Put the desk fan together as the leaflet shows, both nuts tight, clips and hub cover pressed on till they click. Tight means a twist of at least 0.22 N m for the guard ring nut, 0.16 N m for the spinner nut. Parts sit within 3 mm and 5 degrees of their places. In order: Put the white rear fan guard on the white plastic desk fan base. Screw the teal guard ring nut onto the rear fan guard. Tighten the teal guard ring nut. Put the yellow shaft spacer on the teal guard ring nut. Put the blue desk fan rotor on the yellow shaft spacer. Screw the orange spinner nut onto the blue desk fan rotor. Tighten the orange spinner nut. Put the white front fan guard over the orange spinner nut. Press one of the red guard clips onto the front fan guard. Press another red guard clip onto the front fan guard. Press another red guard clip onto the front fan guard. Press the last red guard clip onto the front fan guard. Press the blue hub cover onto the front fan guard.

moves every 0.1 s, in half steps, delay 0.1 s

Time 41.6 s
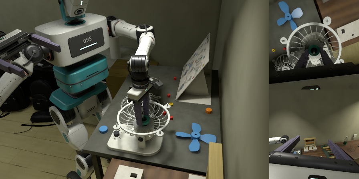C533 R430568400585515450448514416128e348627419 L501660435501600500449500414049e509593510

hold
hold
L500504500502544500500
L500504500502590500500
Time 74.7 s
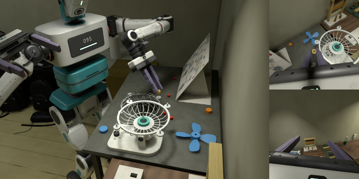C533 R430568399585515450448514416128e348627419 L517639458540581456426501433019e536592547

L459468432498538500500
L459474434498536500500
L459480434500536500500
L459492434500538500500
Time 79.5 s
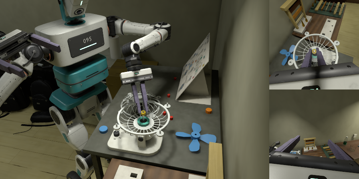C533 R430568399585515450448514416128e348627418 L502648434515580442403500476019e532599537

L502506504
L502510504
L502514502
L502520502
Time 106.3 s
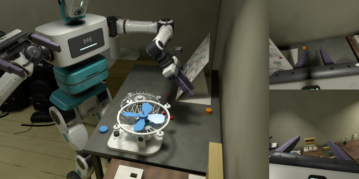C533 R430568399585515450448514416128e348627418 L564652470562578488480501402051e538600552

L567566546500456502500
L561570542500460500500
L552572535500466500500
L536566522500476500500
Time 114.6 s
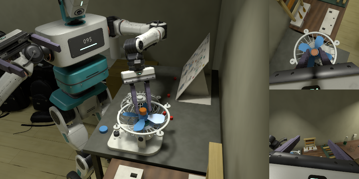C533 R430568399585515450448514416128e348627418 L502647433508595469403500475042e523593522

L499502506531500507500
L499504506529500507500
L498504504525500506500
L500502504519500504500
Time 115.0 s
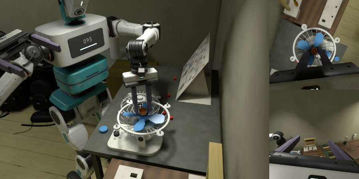C533 R430568399585515450448514416128e348627418 L502648434502600491403499475042e513591513

L500500502512500503500
L500500502508500501500
hold
hold
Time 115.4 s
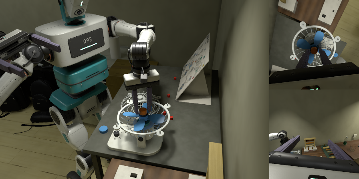C533 R430568399585515450448514416128e348627418 L502648435500600500403500476042e509590509

L500502500500500500460
L500502500500500500460
L500500500500500500460
hold
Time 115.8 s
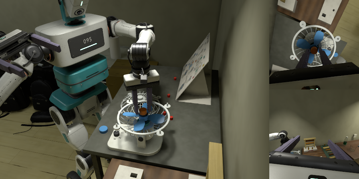C533 R430568399585515450448514416128e348627418 L502648435500600500403500476031e509590509

L500500500500500500469
hold
L500500500500506500500
L500500500500544500500
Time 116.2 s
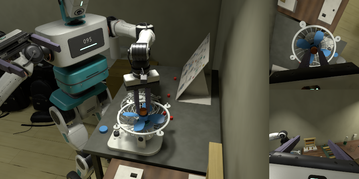C533 R430568399585515450448514416128e348627418 L502648435500600500403500477030e509591509

L500500500500586500500
L500500498500606500500
L500500498500610500500
L500500500498610500500
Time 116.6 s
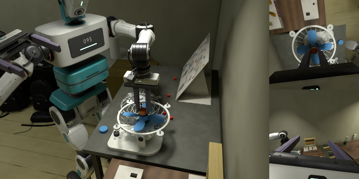C533 R430568400585515450448514416128e348627418 L502648435500600500412500548030e508590509

L500500500498608500500
L498500500500608500500
L498500500500608498500
L498500500500610498500
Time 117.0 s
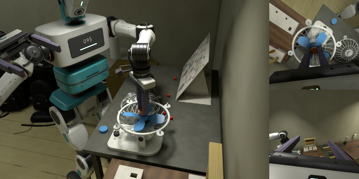C533 R430568399585515450448514416128e348627418 L502648435500600500474500597030e508590509

L498500500500610500500
L498500500500610500500
L498500502500610500500
L498500502500608500500
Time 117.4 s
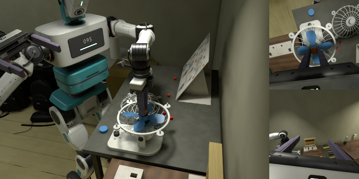C533 R430568399585515450448514416128e348627418 L502648435500600500562500578030e508590509

L498500502500608500500
L498500502500610500500
L498500504500602500500
L498500504500564500500
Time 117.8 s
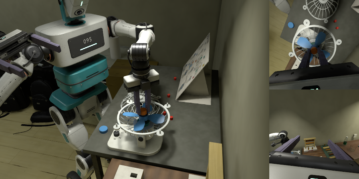C533 R430568399585515450448514416128e348627418 L502648434500600499598500520030e509590509

hold
hold
hold
L500500500500500500500
hold
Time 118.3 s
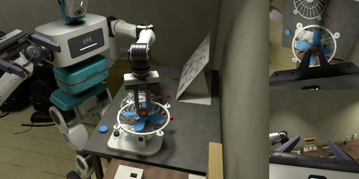C533 R430568399585515450448514416128e348627418 L502648434500600499599500510030e508590509

hold
hold
L500500502500500500510
L500500502500500500508
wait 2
L500500500
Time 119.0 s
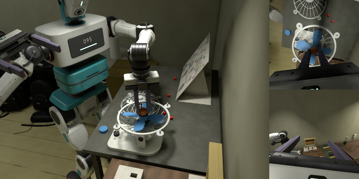C533 R430568400585515450448514416128e348627418 L502648435500600499599500510040e509590509

hold
L500500500500482500500
L500500502502438500500
L500500502502402502500
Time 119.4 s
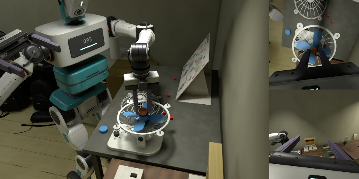C533 R430568400585515450448514416128e348627418 L502648435500600500595500531038e508590509

L500500500500388500500
L500500500500386500500
L500500500500386500500
L500500500500386500500
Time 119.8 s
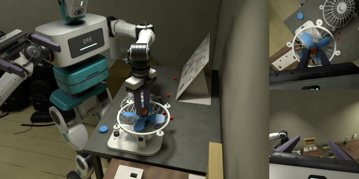C533 R430568399585515450448514416128e348627418 L502648435500600500549500587038e508590509

L500500500500386500500
L500500500498386500500
L500500500498386500500
L500500500500386502500
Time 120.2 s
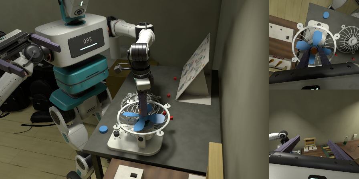C533 R430568399585515450448514416128e348627418 L502648435500600500456500590038e509590509

L500500500500386502500
L498500500500386500500
L500498500500386500500
L500498500500386500500
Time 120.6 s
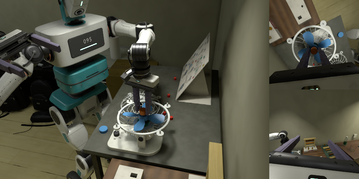C533 R430568399585515450448514416128e348627418 L502648435500600500407500536038e508590509

L500500500500386500500
L500500500500386500500
L500500500500386500500
L500500500500386500500
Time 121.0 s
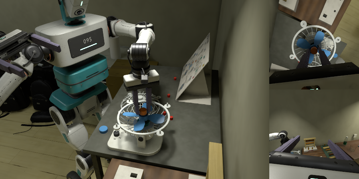C533 R430568399585515450448514416128e348627418 L502648435500600500412500452038e508589509

L500500500500386500500
L500500500500386500500
L500500500500386500500
L500500500500388500500
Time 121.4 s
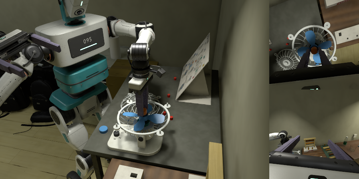C533 R430568399585515450448514416128e348627418 L502648435500600500489500401038e508589509

L500500500500388500500
L500500500500386500500
L500500500500386500500
L500500500500404500462
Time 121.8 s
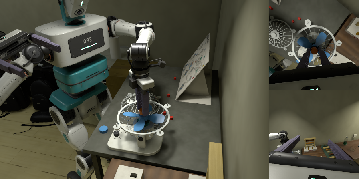C533 R430568399585515450448514416128e348627418 L502648435500600500560500420038e508588509

L500500500500448500500
L500500500500484500500
hold
L500500502500518500500
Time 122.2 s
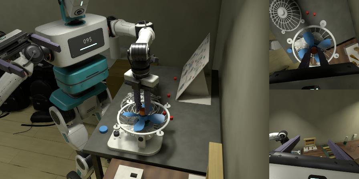C533 R430568399585515450448514416128e348627418 L502648435500600500583500445030e508588509

L500500502500562500500
L500500502500600500500
L500500502500614500500
L500500502500614500500
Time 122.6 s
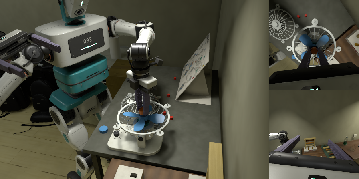C533 R430568399585515450448514416128e348627418 L502648435500600500535500406030e509589509

L500500502500614500500
L500500502500614500500
L500500502500614500500
L500500502500616500500
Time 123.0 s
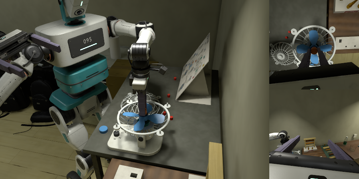C533 R430568399585515450448514416128e348627418 L502648435500600500462500408030e509589509

L500500502500616498500
L500500502500614498500
L500500502500614500500
L500500502502614500500
